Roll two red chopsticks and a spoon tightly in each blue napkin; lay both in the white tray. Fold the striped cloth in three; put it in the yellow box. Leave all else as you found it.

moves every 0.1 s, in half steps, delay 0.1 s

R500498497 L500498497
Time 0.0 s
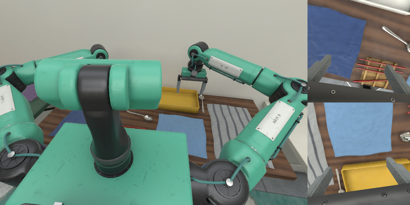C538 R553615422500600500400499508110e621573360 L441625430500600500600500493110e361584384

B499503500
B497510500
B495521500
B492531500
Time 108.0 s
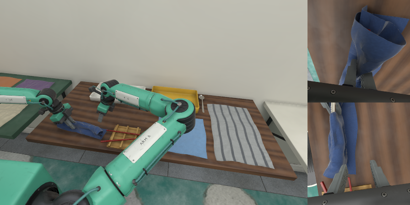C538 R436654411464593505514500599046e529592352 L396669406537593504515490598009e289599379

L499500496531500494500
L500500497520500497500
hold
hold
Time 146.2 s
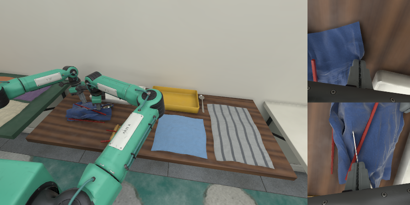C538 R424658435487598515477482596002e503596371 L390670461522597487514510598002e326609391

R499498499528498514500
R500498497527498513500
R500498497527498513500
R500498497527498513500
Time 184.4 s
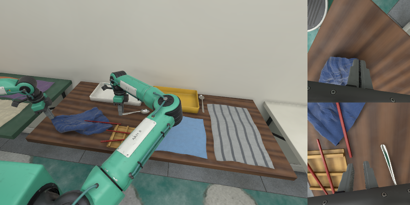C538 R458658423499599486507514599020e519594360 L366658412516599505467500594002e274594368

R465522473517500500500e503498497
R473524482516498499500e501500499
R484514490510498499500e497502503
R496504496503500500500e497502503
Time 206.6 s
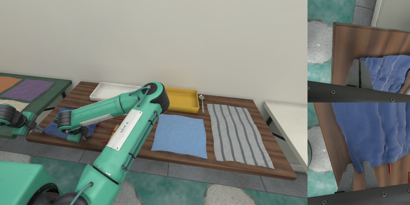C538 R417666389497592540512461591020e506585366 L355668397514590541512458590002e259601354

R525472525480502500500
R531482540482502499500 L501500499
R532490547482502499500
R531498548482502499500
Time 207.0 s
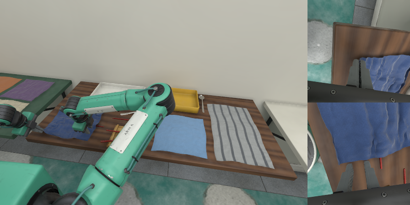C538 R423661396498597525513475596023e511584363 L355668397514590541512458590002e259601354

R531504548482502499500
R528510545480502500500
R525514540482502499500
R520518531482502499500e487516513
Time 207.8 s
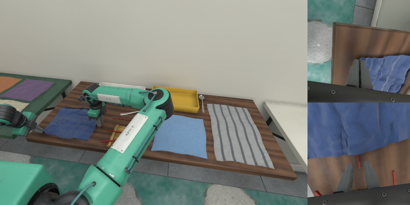C538 R432666411499600500516500599023e511591365 L355668397514590540512458590002e259601354

R501498499500500500500
hold
R499502499500500500497
R497516500
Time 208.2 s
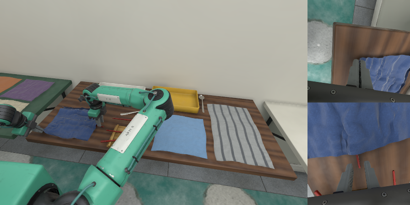C538 R432666411500600500516500599022e511591365 L355668397514590541512458590002e259601354

R497530500
R497528500
R500516500
hold
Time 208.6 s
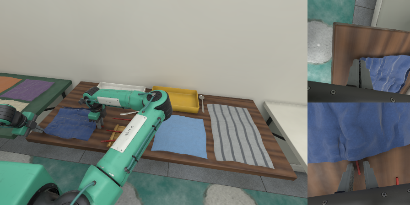C538 R431672412500600500516500599020e510594366 L355668397514590540512458590002e259601354

hold
R501498496500500500494
hold
R501498499500500500495
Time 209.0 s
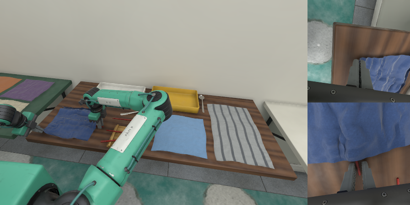C538 R431672411500600500516500599014e510594367 L355668397514590541512458590002e259601354

hold
R501498499500500500497
hold
hold
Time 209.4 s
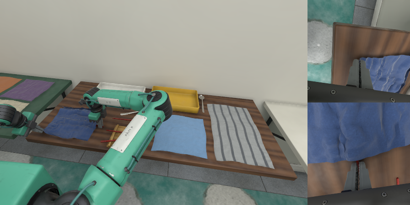C538 R431672412500600500516500599004e510594367 L355668397514590540512458590002e259601354

hold
R517496500501498499497
R535492501500496497500
R547488504499494496500
R552488507500494494504
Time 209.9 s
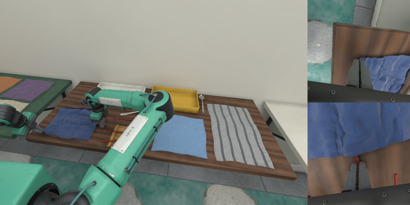C538 R435671412501600500514500599004e512594365 L355668397514590540512458590002e259601354

R558488510500492494500
R562486514500490494500
R565486514500488494500e527494479
R568486514499488496500e525490477
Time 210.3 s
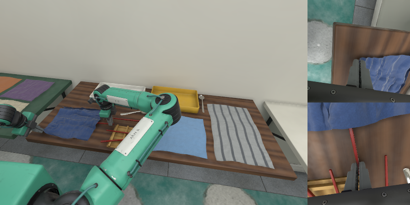C538 R447669415505600500508499600004e518593361 L355668397514590541512458590002e259601354

R568486511500492497500e530500476
R571488509500494497500e533504473
R569490504501494499500e531500472
R565490503501496499500
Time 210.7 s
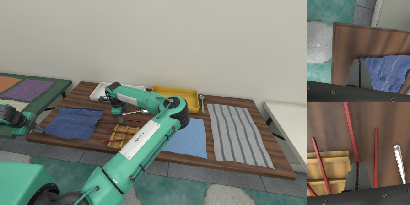C538 R463666418508600500501500600004e525592355 L355668397514590540512458590002e259601354

R561490502
R555494502499498499500
R548494500
R540496497
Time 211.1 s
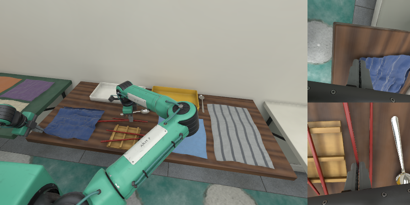C538 R477665418508600501498500600004e532593348 L355668397514590541512458590002e259601354

R523496497
hold
hold
hold
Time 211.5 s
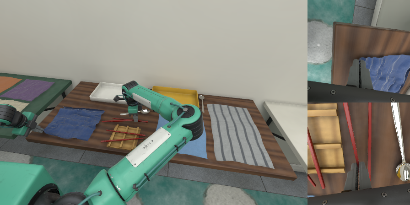C538 R482664418508600500498500600004e534594346 L355668397514590541512458590002e259601354

R500498497
hold
R500498497
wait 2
R490486501501500501500
R479474507
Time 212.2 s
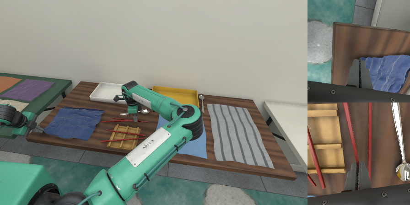C538 R482664418509600500498500600004e534594346 L355668397514590541512458590002e259601354

R467472510500502503500
R456478513
R449484514500502503500
R445486515501504504500e465490532
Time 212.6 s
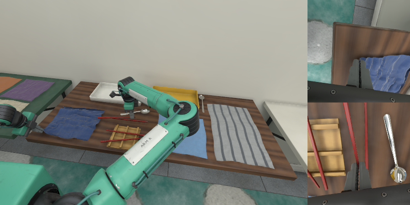C538 R475659421507600500499500600004e531592349 L355668397514590541512458590002e259601354

R439490515e459490535
R435494517501502504500e456498538
R429498517e453502538
R429500517500502503500e449502540
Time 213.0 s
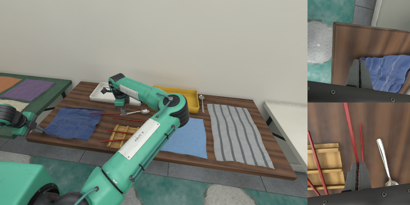C538 R462658425504600501501499600004e522590356 L355668397514590541512458590002e259601354

R429504517500502503500e448504538
R429506517501502504500
R429508517501504504500
R432510517
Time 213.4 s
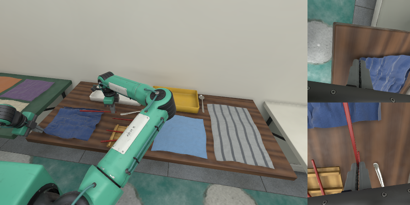C538 R446659429502600501503499600004e511590365 L355668397514590540512458590002e259601354

R434514515501502504500
R436516515501502504500
R441518514500502503500
R445520513500502503500
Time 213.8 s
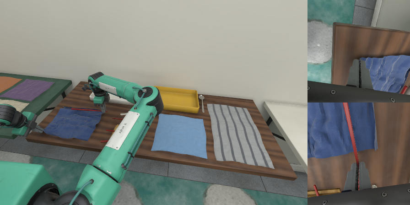C538 R430662433500600501505499600004e500593371 L355668397514590541512458590002e259601354

R452522511501502504500
R459526510501502504500
R467526507501502504500e469518514
R476524507e472512511
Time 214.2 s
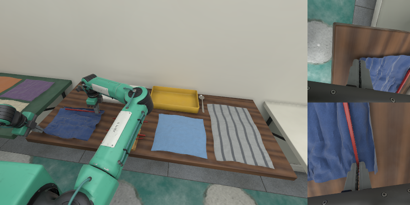C538 R419667436497600501507500600004e491597376 L355668397514590541512458590002e259601354

R489514503501502501500
R497502500501502501512
hold
hold
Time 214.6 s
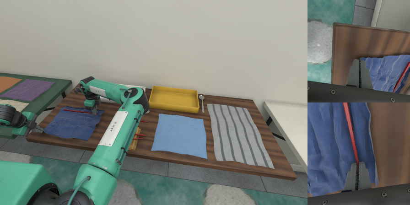C538 R416671437496600501508499600007e488598377 L355668397514590540512458590002e259601354

hold
hold
hold
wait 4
R510480496
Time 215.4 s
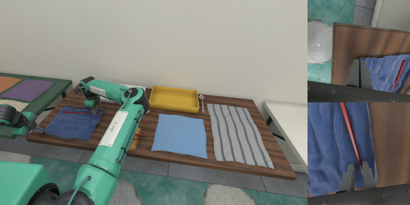C538 R416671437496600501508499600016e488598377 L355668397514590540512458590002e259601354

R520462494499502499506
R535458490
R550462487
R564468485
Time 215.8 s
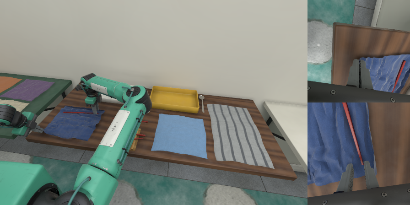C538 R420665436497600501509499600022e491595375 L355668397514590541512458590002e259601354

R575478482500502497500
R581484482
R583488482
R585494480
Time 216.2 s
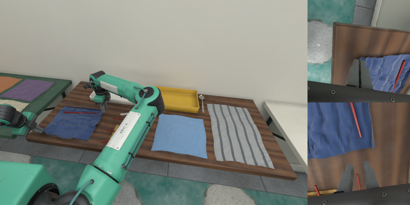C538 R435660433498600501510499600022e504592369 L355668397514590541512458590002e259601354

R583500479499502499500e554498466
R581506482
R576508483
R571514483
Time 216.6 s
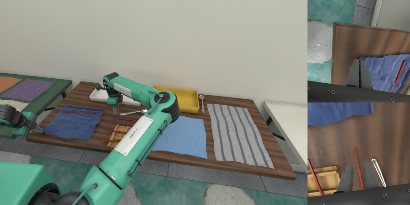C538 R454660429498600501511499599022e518592361 L355668397514590540512458590002e259601354

R562518486500502497500
R550524490
R538524493
R521514496
